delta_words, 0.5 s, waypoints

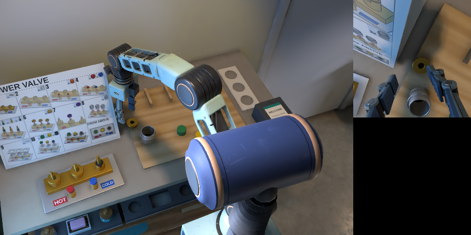R -134 1085 855, 0 100 0, 46 0 89, 59. Base. Camera 1193, 4 79 61, 100 -5 0

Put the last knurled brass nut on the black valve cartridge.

R right 14 down 42 away 18 ccw 16 B500500500
